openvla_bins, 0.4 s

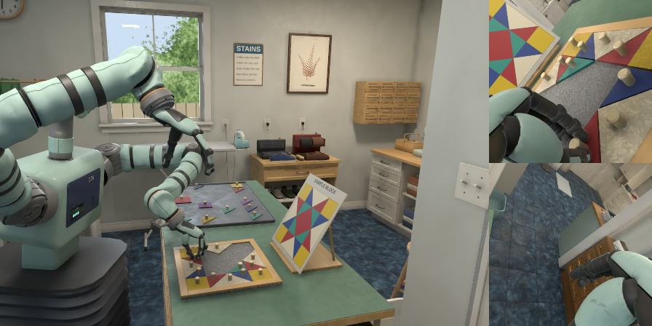R -111 5 672, -1 97 23, 91 11 -40, 81, tips 13 -10 103, 18 89 104, 3 90 105. L -153 287 1080, 5 98 21, -100 5 0, 6, tips 13 -30 104, 21 -47 105, 6 -50 105. Base. Camera 1447, 1 -97 -23

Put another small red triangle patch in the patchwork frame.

128 128 128 128 128 128 255 128 128 128 128 128 128 128 128 128 127 129 128 128 128 128 27 128 130 128 128 125 128 128 126 128 128 128 128
